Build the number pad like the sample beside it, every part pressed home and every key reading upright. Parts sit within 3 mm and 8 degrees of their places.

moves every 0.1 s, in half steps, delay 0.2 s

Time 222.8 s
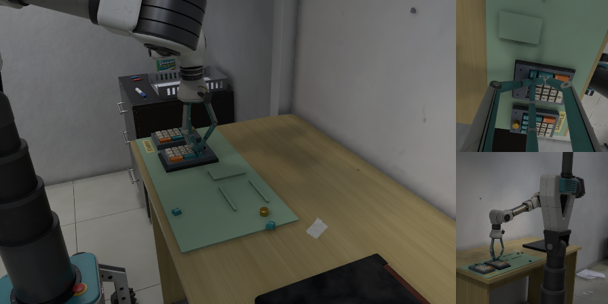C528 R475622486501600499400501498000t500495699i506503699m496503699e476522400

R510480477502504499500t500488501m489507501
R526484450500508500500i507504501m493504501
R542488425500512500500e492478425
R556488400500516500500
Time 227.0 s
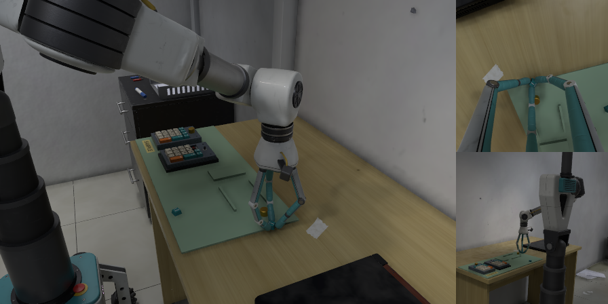C528 R521628408500600500408500540014t500488699i513507700m488506700e461514352

Ri495499499
hold
R496494501
R496484501m505498498
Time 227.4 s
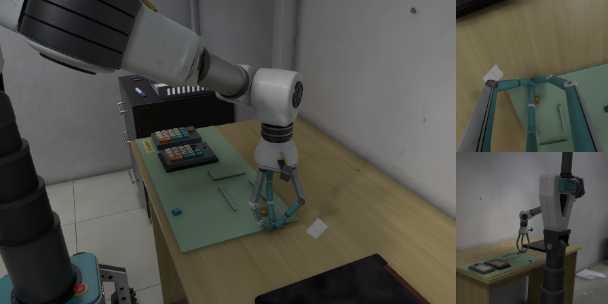C528 R521628408500600500408500540012t500490698i512506699m488505699e461514352

R497472503
R491458513499498498500e501480496
R483450529498494499500t500501500m505499498
R467450556496486501500
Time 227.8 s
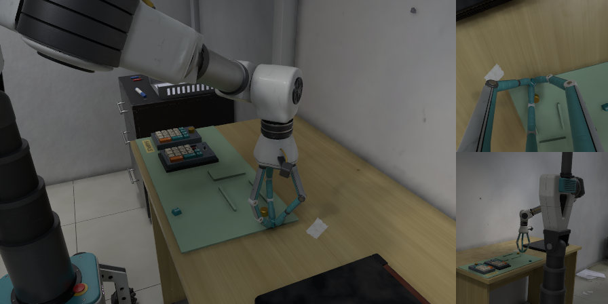C528 R521626408500600500409500540012t500490698i512506699m488505699e460513351

R452458585492478502500
R439474612490470503500
R429486631490466503500i494498498
R423494639490462503500e545510583
